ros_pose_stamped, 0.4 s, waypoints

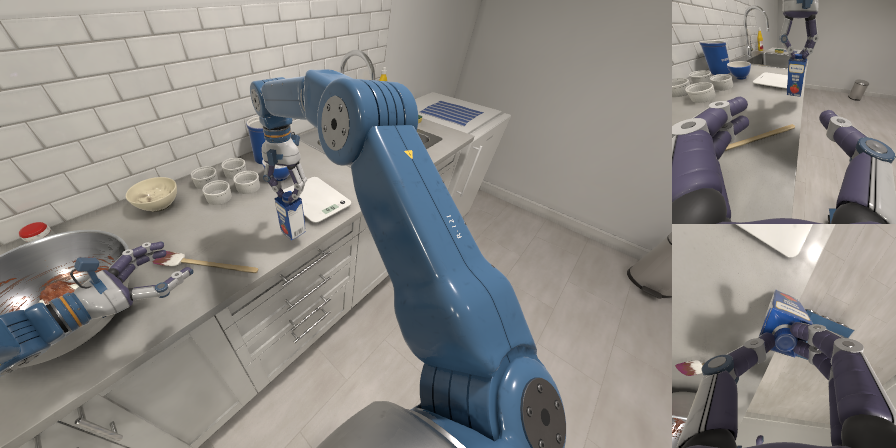R 644 -379 182, -7 2 -100, -90 -44 5, 17, tips 0 -18 145, 12 15 146, -12 17 147. L 632 -74 170, 17 -97 -18, -98 -17 0, 80, tips 0 49 145, 12 -48 146, -12 -48 146. Camera 140 -60 614, 52 -52 -68, -70 -72 1
right_pose: {position: {x: 0.6445, y: -0.3793, z: 0.1825}, orientation: {x: 0.847, y: -0.530, z: -0.036, w: 0.010}}
right_gripper: {position: 0.0168}
right_thumb: {thumb_x: 0.0000, thumb_y: -0.0178, thumb_z: 0.1452}
right_index: {index_x: 0.0115, index_y: 0.0151, index_z: 0.1462}
right_middle: {middle_x: -0.0115, middle_y: 0.0172, middle_z: 0.1466}
left_pose: {position: {x: 0.6319, y: -0.0741, z: 0.1701}, orientation: {x: 0.588, y: -0.492, z: 0.491, w: 0.413}}
left_gripper: {position: 0.0800}
left_thumb: {thumb_x: 0.0000, thumb_y: 0.0493, thumb_z: 0.1453}
left_index: {index_x: 0.0115, index_y: -0.0476, index_z: 0.1463}
left_middle: {middle_x: -0.0115, middle_y: -0.0480, middle_z: 0.1462}

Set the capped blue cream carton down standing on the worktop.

right_pose: {position: {x: 0.6458, y: -0.3826, z: 0.1417}, orientation: {x: 0.846, y: -0.532, z: -0.030, w: 0.011}}
right_gripper: {position: 0.0020}
right_thumb: {thumb_x: 0.0000, thumb_y: -0.0027, thumb_z: 0.1392}
right_index: {index_x: 0.0115, index_y: 0.0061, index_z: 0.1425}
right_middle: {middle_x: -0.0115, middle_y: 0.0033, middle_z: 0.1417}
left_pose: {position: {x: 0.6315, y: -0.0732, z: 0.1704}, orientation: {x: 0.587, y: -0.492, z: 0.491, w: 0.414}}
left_gripper: {position: 0.0804}
left_thumb: {thumb_x: 0.0000, thumb_y: 0.0491, thumb_z: 0.1453}
left_index: {index_x: 0.0115, index_y: -0.0488, index_z: 0.1463}
left_middle: {middle_x: -0.0115, middle_y: -0.0481, middle_z: 0.1461}
